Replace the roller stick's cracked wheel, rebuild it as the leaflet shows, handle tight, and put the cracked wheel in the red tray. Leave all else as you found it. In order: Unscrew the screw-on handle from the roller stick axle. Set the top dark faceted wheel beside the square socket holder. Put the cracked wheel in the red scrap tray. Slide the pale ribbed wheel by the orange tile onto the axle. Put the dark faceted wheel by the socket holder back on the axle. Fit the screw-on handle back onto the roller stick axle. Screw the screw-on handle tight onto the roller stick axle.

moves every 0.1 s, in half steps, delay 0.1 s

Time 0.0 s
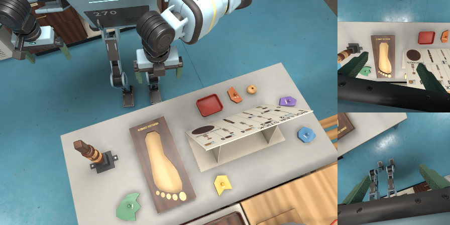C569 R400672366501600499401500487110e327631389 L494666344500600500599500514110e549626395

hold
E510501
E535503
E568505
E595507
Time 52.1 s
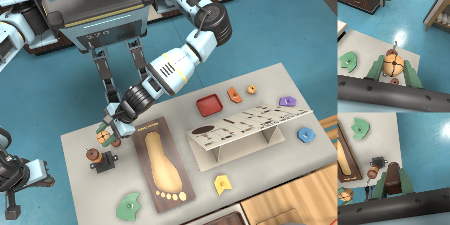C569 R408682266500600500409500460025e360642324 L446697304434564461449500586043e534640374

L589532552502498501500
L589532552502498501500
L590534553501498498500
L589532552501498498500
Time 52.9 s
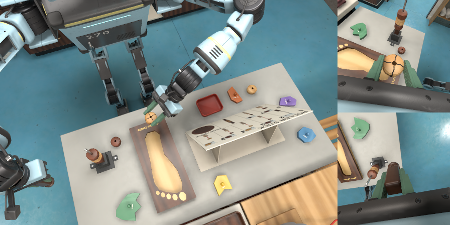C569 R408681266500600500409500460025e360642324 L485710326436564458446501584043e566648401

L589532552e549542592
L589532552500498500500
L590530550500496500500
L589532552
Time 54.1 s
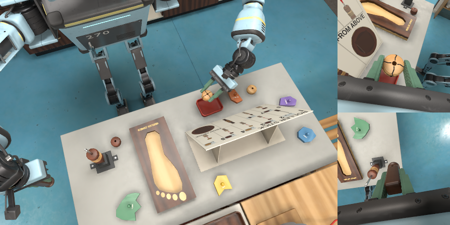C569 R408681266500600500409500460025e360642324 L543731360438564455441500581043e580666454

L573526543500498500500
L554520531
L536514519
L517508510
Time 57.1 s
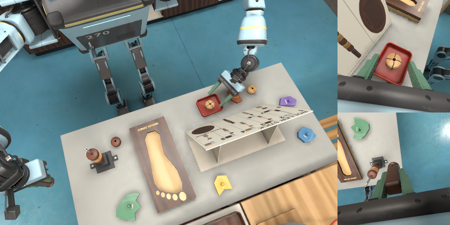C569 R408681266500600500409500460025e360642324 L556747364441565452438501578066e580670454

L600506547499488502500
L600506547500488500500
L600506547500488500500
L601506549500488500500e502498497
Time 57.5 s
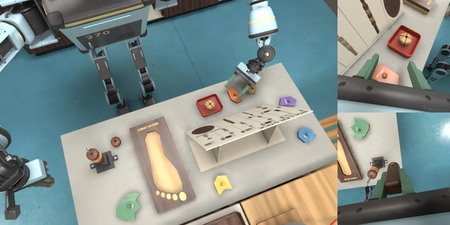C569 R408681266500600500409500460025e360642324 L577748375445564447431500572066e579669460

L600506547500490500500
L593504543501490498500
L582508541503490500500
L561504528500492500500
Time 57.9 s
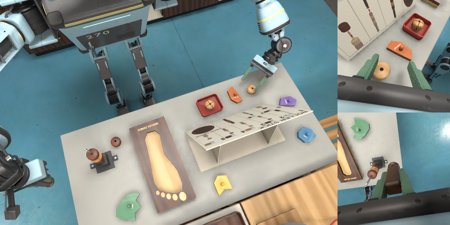C569 R408681266500600500409500460025e360642324 L598749385449564443425500566066e579670458

L538502519
L518500509500498500500
L506500502
hold
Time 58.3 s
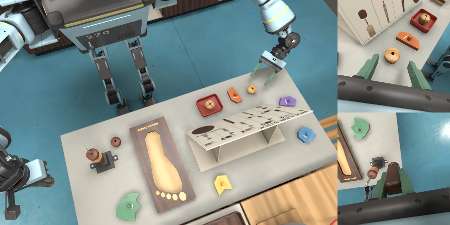C569 R408681266500600500409500460025e360642324 L608749390451564441423500564066e580672455

hold
L495512494
L488524483
L481534476
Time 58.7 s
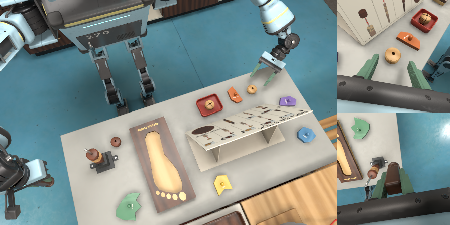C569 R408681266500600500409500460025e360642324 L607751389451564441423500563066e580672454

L480536473
L482532477
L484524481
L486520485
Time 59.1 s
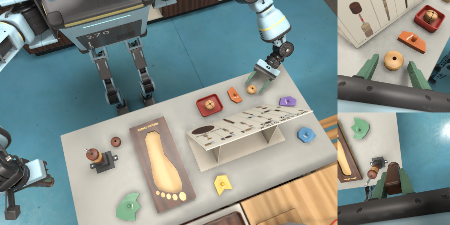C569 R408681266500600500409500460025e360642324 L603758383451564441423500563066e580676450

L490516487
L496508492
L498502499
hold
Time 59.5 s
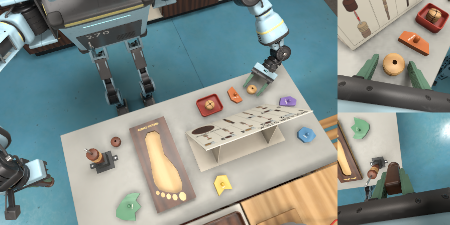C569 R408681266500600500409500460025e360642324 L602761381451564441423500563066e579677448

L500500500500500500460
L500500500500500500460
L500500500500500500463
hold
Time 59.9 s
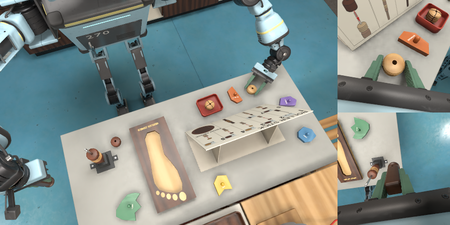C569 R408681266500600500409500460025e360642324 L601761381451564441423500563042e579677448

hold
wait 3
L498476499
L495452496
L477436488500502500500
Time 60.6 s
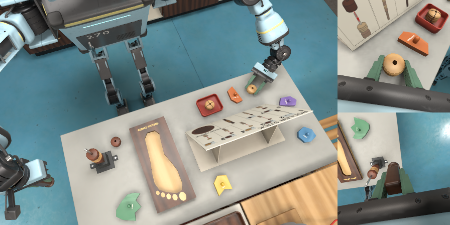C569 R408682266500600500409500460025e360642324 L601759381451564441423500563042e580676449

L452436477500504500500
L429446464500504500500
L412458457500506500500
L405466453500506500500
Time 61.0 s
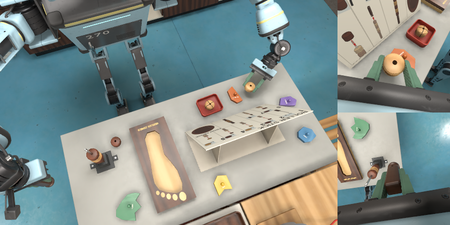C569 R408681266500600500409500460025e360642324 L592746376451565442424500565042e579669459

L406466452499506502500
L405466453499508502500
L405466453500508500500
L403468452500506500500e507490478
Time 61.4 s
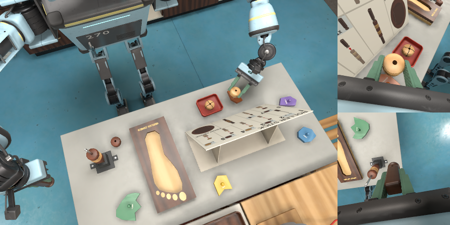C569 R408681266500600500409500460025e360642324 L572739366448564444427500568042e579668461

L404466451500506500500
L406464452500506500500
L404468455500506500500
L405468453499506502500
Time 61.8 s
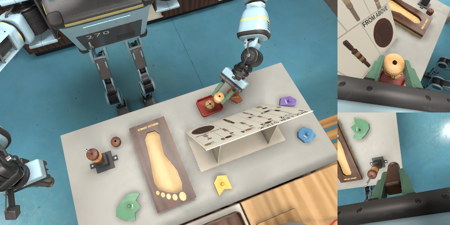C569 R408681266500600500409500460025e360642324 L551732355446565447430500572042e580666455

L405468453499506502500
L406466452500506500500e500480430
L406466452500506500500
L406466452500506500500
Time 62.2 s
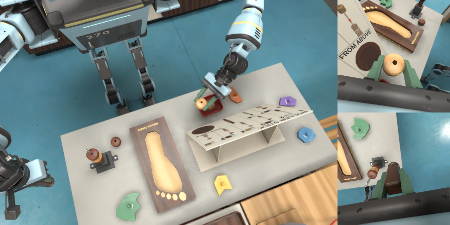C569 R408681266500600500409500460025e360642324 L531725345443564449434500575042e581663442

L405468453500506500500
L405468453500506500500e479464409
L406468455500506500500e473458410
L405466453500506500500e464456408
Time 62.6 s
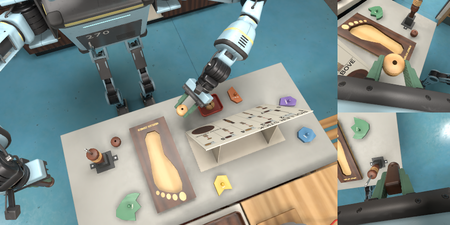C569 R408681266500600500409500460025e360642324 L510718335441565452437500578042e578657424

L405468453500506500500e457460410
L406464452497506500500e451460413
L405470453500506500500e442464414
L406468452500506500500e437464420
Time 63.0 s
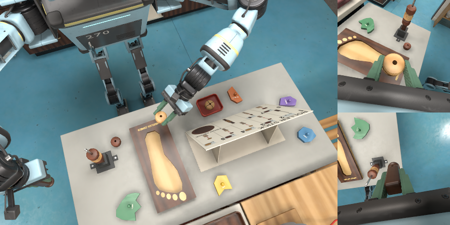C569 R408681266500600500409500460025e360642324 L489711324438565455441500581042e569648405

L406466452500506500500e434472425
L406466455499506502500e433480432
L405464453499506502500e428480436
L405468453500506500500e426488439
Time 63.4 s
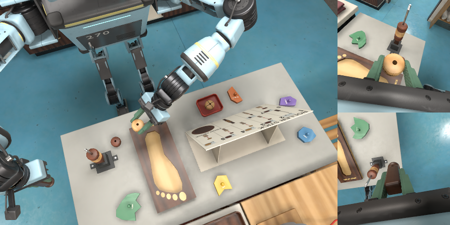C569 R408681266500600500409500460025e360642324 L469704314436565458445500583042e555642388

L406470452498506499500
L414470455497506500500
L422470461499506502500
L442480471
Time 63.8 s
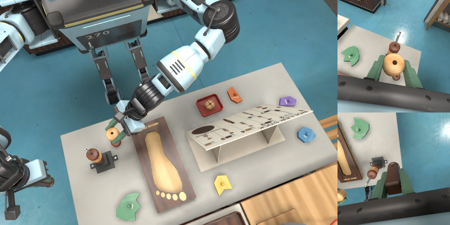C569 R408682266500600500409500460025e360642324 L449697304434564461449500586042e539641376

L462486481500502500500
L482492491
hold
hold
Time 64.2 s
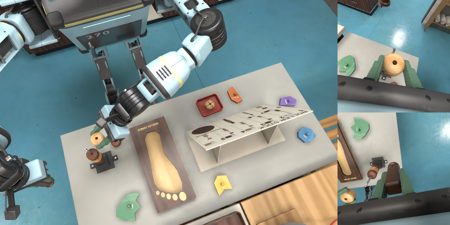C569 R408681266500600500409500460025e360642324 L440694299433564463451500587042e531642371

hold
hold
L486500492
L470500483
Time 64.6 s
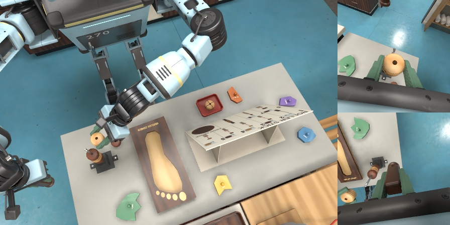C569 R408681266500600500409500460025e360642324 L440694299433564462451500587042e531642372

L456502475
L455502474
L460502477
L470506483
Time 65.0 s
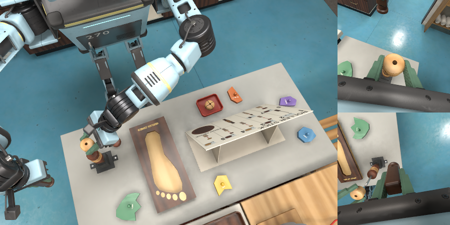C569 R408681266500600500409500460025e360642324 L431694294433565463451500587042e523645368

L484512491
L495516496
L501516498
L502512501
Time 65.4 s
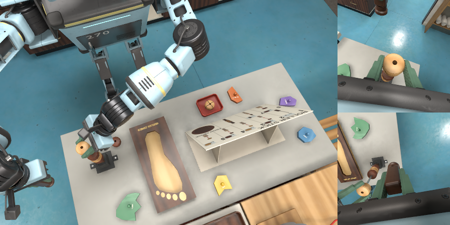C569 R408681266500600500409500460025e360642324 L428697292433564462451500587042e518647366

L500508500
L500502500
hold
hold
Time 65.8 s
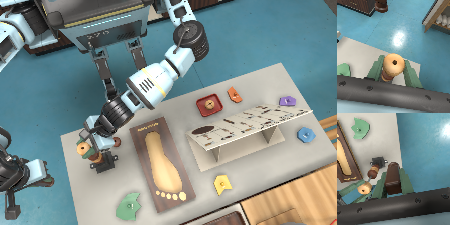C569 R408681266500600500409500460025e360642324 L428698292433564462451500587042e518648366

L500518500
L500536500
L500552500
L500558500
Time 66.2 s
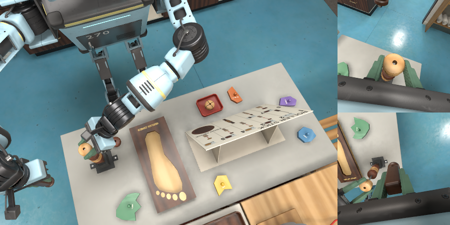C569 R408681266500600500409500460025e360642324 L428703292433564462451500587042e518650365

L500554500
L500540500
L500530500
L500522500498500499524
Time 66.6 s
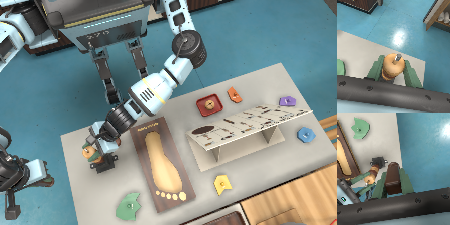C569 R408681266500600500409500460025e360642324 L428714292433564463451500587042e517657364

L500512500
L502504501500500500500
hold
hold
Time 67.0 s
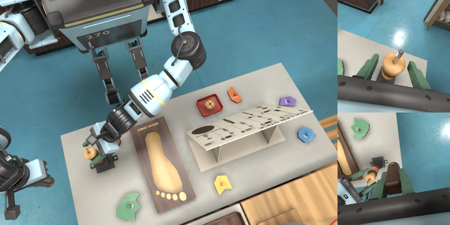C569 R408681266500600500409500460025e360642324 L428716292434564462451500587066e517658364

hold
L516492509
L534484521e536472512
L553482530e553466520
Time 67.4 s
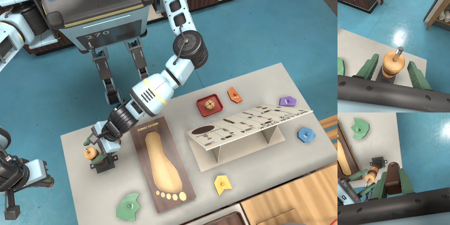C569 R408682266500600500409500460025e360642324 L430715294434564462451500587066e518657365

L558490539500502500500e562478524
L553516542500508500500e560508523
L540546543502512501500e553538520
L532574541502514501500
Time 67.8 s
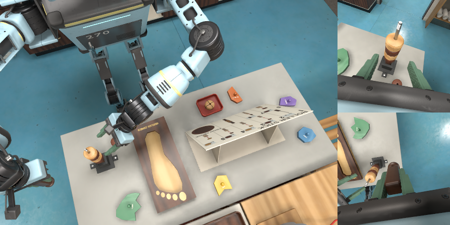C569 R408681266500600500409500460025e360642324 L442716302432564464454501589066e531653369

L526588542500516500500
L523590542500518500500
L523590542500518500500
L521584538500516500500
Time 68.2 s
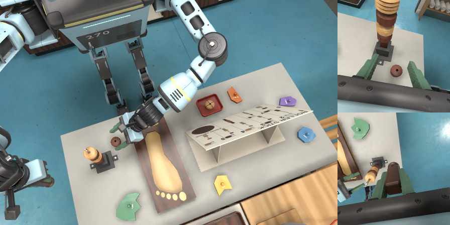C569 R408681266500600500409500460025e360642324 L447734311428564473465500594066e539669373

L518572533500512500500
L514554525500508500500
L508534516500506500500
L505516506
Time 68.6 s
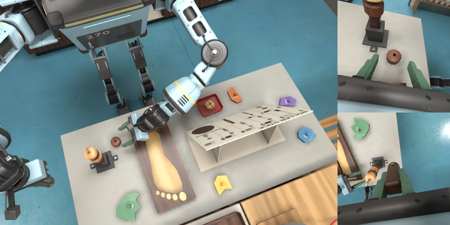C569 R408681266500600500409500460025e360642324 L451748318426564479473500596066e542683378

hold
L500500500
hold
L497502500
L488510496
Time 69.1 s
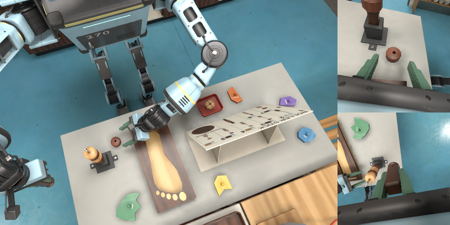C569 R408681266500600500409500460025e360642324 L451750318426564479473500596066e543685379

L478522493
L469532492
L464536491
L466532492
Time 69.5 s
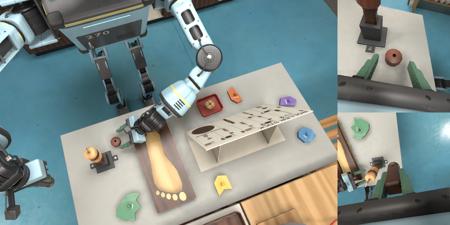C569 R408681266500600500409500460025e360642324 L446755317426564480473500596066e538688377

L473526492
L479520494
L485516496
L491508498
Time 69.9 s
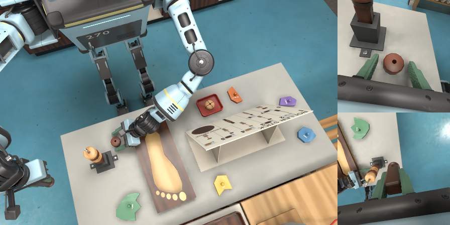C569 R408681266500600500409500460025e360642324 L440760315426564480473500596066e531693375

hold
L500500500
L500500500500500500460
L500500500500500500460
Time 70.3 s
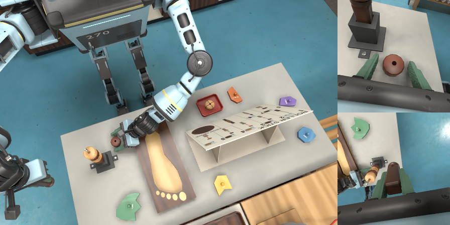C569 R408681266500600500409500460025e360642324 L440761315426564479473500596064e530694375

L500500500500500500469
hold
hold
hold
L500480500
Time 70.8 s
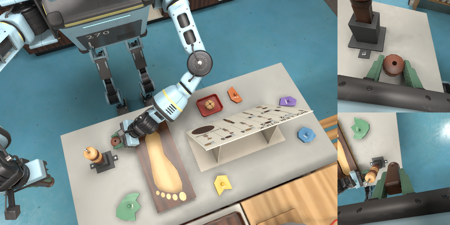C569 R408681266500600500409500460025e360642324 L440761315426564479473500596043e530694375

L501458498e510460490
L502436494
L500424493500498500500
L501414486500494500500
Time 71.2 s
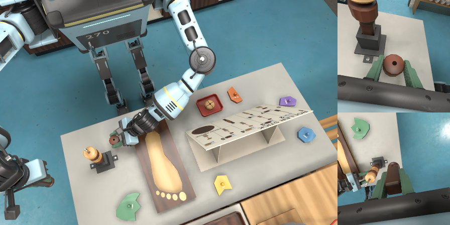C569 R408681266500600500409500460025e360642324 L440751314426564479473500596043e532687373

L501408478500490500500
L499404474503488500500
L499404474503488500500
L500402473500488500500
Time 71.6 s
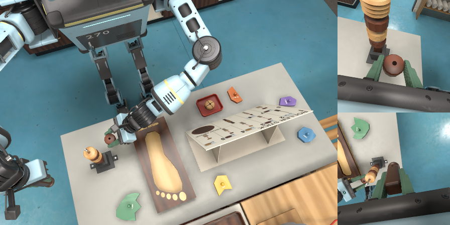C569 R408681266500600500409500460025e360642324 L440731310428565474466500594043e534671371

L500402473500488500500
L499404472500488500500
L499406472500488500500
L499412474500488500500e488430506
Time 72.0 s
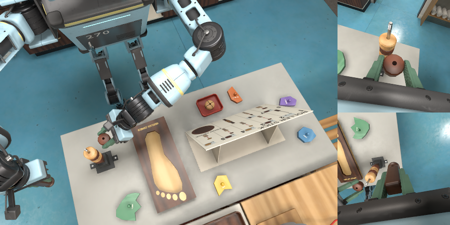C569 R408681266500600500409500460025e360642324 L440710304431565467457500590043e533655370

L501422478498490499500e488440506
L502444484498492499500e492460507
L501462488
L499484494
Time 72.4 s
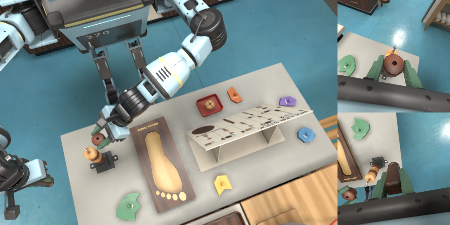C569 R408681266500600500409500460025e360642324 L440695300434565462451501587043e531643371

hold
hold
hold
L485500494
L468500483
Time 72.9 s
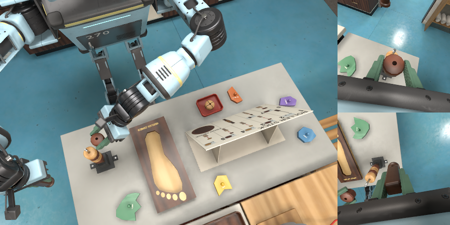C569 R408681266500600500409500460025e360642324 L440694299434565462451500587043e530642371

L455502476500498500500
L454502475
L461502478
L470506483
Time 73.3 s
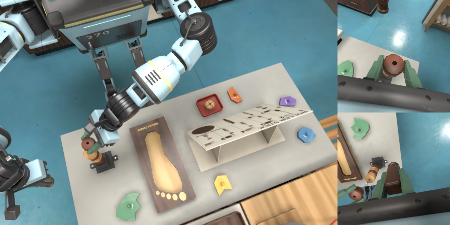C569 R408681266500600500409500460025e360642324 L431694295434565462450500587043e522644368

L484512491
L494516498
L500516500
L502512501
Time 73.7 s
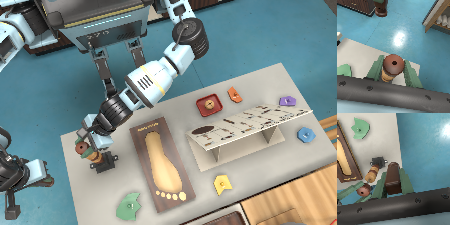C569 R408681266500600500409500460025e360642324 L427696292434565462450500587043e517646366

L500506500
L500502500
hold
hold
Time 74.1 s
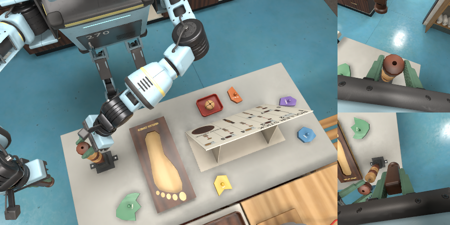C569 R408681266500600500409500460025e360642324 L427698292434565462450500587043e517647366

L500516500
L500532500
L500540500
L500536500
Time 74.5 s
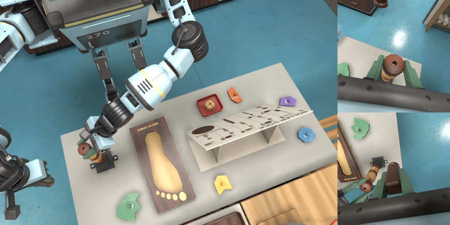C569 R408681266500600500409500460025e360642324 L427702292434565462450500587043e517649365

L500528500
L502522501500500500523
L502512501
L500504500
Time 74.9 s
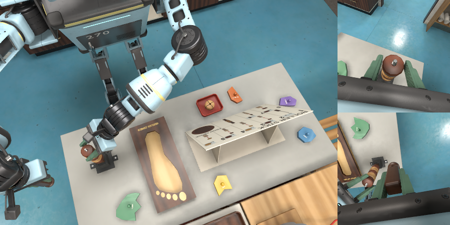C569 R408681266500600500409500460025e360642324 L428708293434565462450500587056e517652365

hold
hold
hold
R517500518 L516492509
R537500538 L534484518
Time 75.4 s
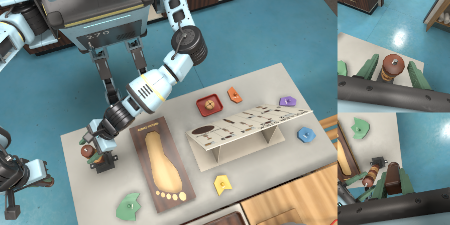C569 R408681266500600500409500460025e360642324 L427708292434565462450500587066e517653365

R560496560500502500500 L552474527
R573496572e509486502 L563472532
R575498574500502500500 L572472531
R567500568 L577476531e571480539
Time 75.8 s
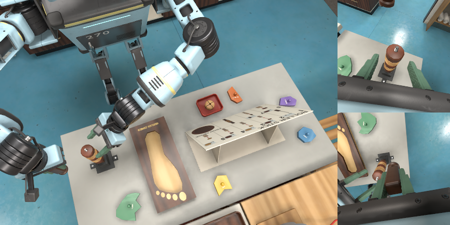C569 R419681277500600500408500460025e360641325 L437703298434564461450501587066e528647369

R552500551 L584474528e573488543
R533498532 L588476526e575500547
R515500516 L591478526e574506551
R505500506500502500500 L592476524e570508553
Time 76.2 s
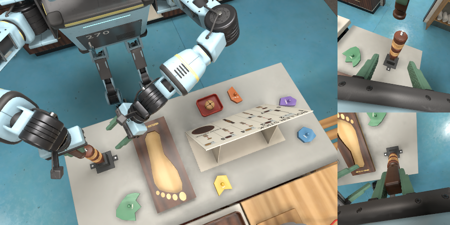C569 R430681288500600500408500461025e363639324 L455698304434564461450501587066e544644378

R500500500 L592474524e567510558
L590478523e559510554
L583478523e547508550
L573482520e539510544
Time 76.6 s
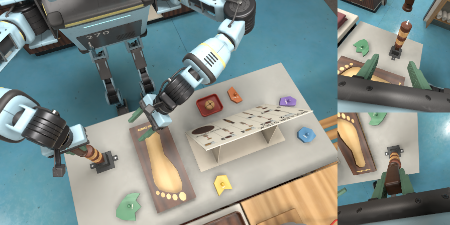C569 R431681289500600500408500462025e363639324 L475693309434564461450501587066e558646390

L552486514e528508533
L533492510e514504518
L515496504
hold
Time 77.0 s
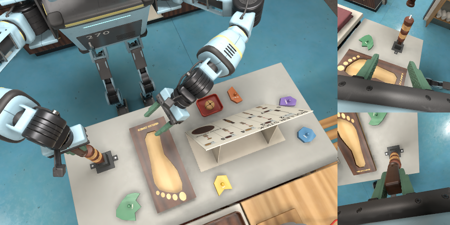C569 R431681289500600500408500462025e363639324 L487690313434564462450501587066e564648398

hold
hold
R497514510
R493528520
